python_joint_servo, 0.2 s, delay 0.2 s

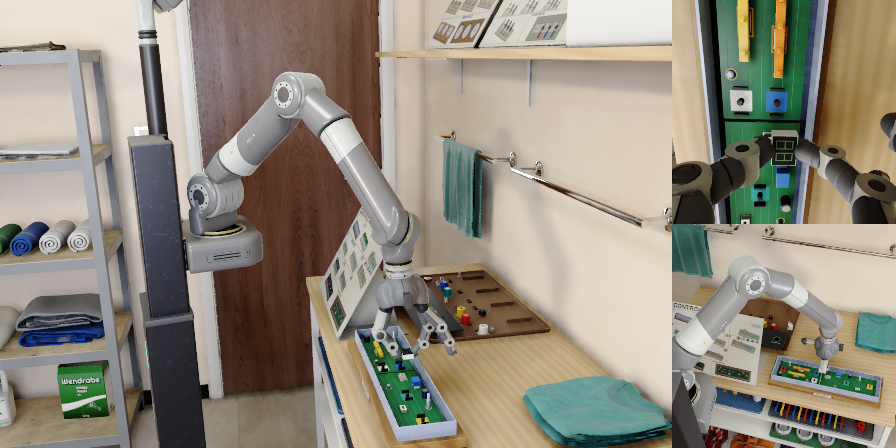R joints 52 43 -9 96 3 45 -71, 377 -500 95, 7 -1 -100, 98 -19 7, 17, tips 0 -21 175, 30 95 176, 0 19 177, -30 94 176. Torso joints 822. Base. Camera -190 -1717 738, 31 92 -26, 94 -33 -4
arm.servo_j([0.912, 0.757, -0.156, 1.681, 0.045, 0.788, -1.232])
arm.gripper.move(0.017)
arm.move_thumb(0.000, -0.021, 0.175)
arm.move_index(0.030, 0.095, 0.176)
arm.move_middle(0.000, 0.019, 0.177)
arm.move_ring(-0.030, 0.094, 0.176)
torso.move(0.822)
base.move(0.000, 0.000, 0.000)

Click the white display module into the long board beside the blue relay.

arm.servo_j([0.951, 0.786, -0.151, 1.662, 0.050, 0.774, -1.262])
arm.gripper.move(0.002)
arm.move_thumb(0.000, 0.002, 0.164)
arm.move_index(0.030, 0.094, 0.176)
arm.move_middle(0.000, -0.017, 0.157)
base.move(0.000, 0.000, -0.001)
